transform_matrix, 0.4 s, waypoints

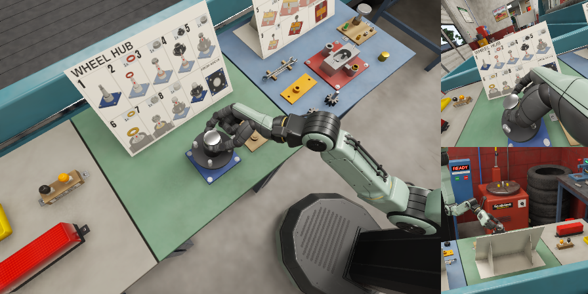R 692 89 143, 51 64 -58, 76 -65 -5, 22, tips 20 28 148, 25 85 150, 8 54 76, -14 51 67. Camera 555 319 709, 18 -35 -92, -87 -49 1
matrix: 0.401 0.762 0.508 0.692 0.416 -0.646 0.640 0.089 0.816 -0.045 -0.576 0.143; gripper: 0.022; thumb: 0.020 0.028 0.148; index: 0.025 0.085 0.150; middle: 0.008 0.054 0.076; ring: -0.014 0.051 0.067

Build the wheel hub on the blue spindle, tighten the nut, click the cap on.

matrix: 0.401 0.762 0.508 0.692 0.416 -0.646 0.640 0.088 0.816 -0.045 -0.576 0.126; gripper: 0.007; thumb: 0.027 0.068 0.133; index: 0.026 0.046 0.135
